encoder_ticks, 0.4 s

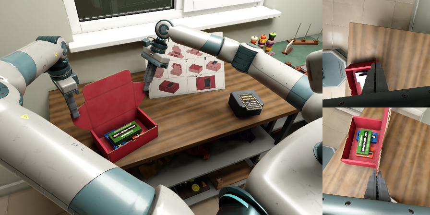R joints 84 17 -70 64 97 -87 -49, 736 -11 159, -6 44 -90, 100 10 -2, 2. L joints 116 34 -124 76 -64 79 -52, 707 301 185, -1 0 -100, 100 9 -1, 2. Torso joints 617. Base. Camera 29 357 751, 63 -40 -67, -54 -84 0
3007,2237,1253,2775,3151,1054,1495,2,3372,2436,640,2916,1320,2949,1461,2,617,0,0,2048

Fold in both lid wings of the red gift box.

2990,2308,1242,2984,3061,1141,1830,0,3401,2455,619,2989,1308,2912,1717,0,616,0,0,2048
